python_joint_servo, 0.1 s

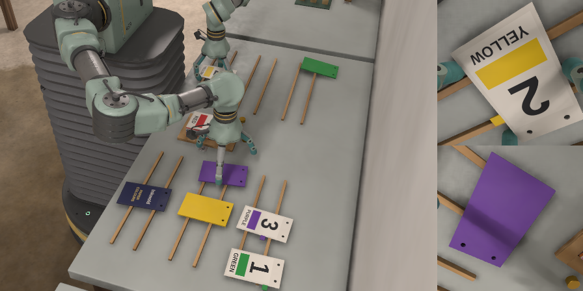R joints 86 52 -94 108 -126 100 108, 471 -271 51, 1 0 -100, -14 99 0, 142, tips 0 -79 147, 76 44 144, -75 43 143. L joints 67 38 -84 139 -151 121 148, 313 141 15, 0 0 -100, -1 100 0, 99, tips 0 61 146, 48 -28 146, -48 -28 147. Torso joints 270. Base. Camera 717 -1149 968, -21 69 -69, 95 30 2
right.servo_j([1.493, 0.902, -1.645, 1.883, -2.207, 1.747, 1.883])
right.gripper.move(0.142)
right.move_thumb(0.000, -0.079, 0.147)
right.move_index(0.076, 0.044, 0.144)
right.move_middle(-0.075, 0.043, 0.143)
left.servo_j([1.162, 0.668, -1.474, 2.422, -2.627, 2.106, 2.576])
left.gripper.move(0.099)
left.move_thumb(0.000, 0.061, 0.146)
left.move_index(0.048, -0.028, 0.146)
left.move_middle(-0.048, -0.028, 0.147)
torso.move(0.270)
base.move(0.000, 0.000, 0.000)

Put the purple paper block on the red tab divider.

right.servo_j([1.493, 0.902, -1.645, 1.882, -2.206, 1.747, 1.881])
right.gripper.move(0.138)
right.move_thumb(0.000, -0.077, 0.147)
right.move_index(0.066, 0.038, 0.147)
right.move_middle(-0.066, 0.038, 0.146)
left.servo_j([1.232, 0.569, -1.431, 2.395, -2.568, 2.176, 2.604])
left.gripper.move(0.097)
left.move_thumb(0.000, 0.059, 0.146)
left.move_index(0.048, -0.027, 0.147)
left.move_middle(-0.048, -0.027, 0.147)
